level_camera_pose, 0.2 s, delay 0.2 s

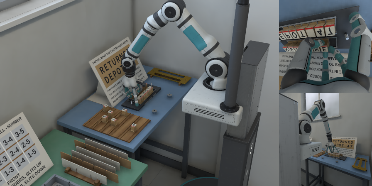R -49 1170 1933, 9 98 16, -99 8 7, 19, tips 0 -18 146, 89 -29 145, 9 12 146, -12 16 147, -89 -29 145. Base. Camera 1220, 0 51 86, 100 1 0
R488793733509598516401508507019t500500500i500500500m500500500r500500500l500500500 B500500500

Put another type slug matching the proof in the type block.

Rt500499500m500501500r500501500
